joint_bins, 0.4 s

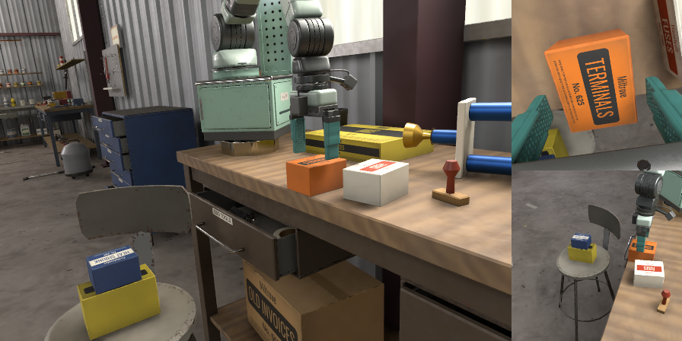R joints -44 55 -4 93 6 32 74, 395 318 963, 0 0 -100, 60 80 0, 94. Camera 1166 509 1122, -89 -38 -24, -37 92 -8

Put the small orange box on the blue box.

129 149 129 120 130 115 127 255
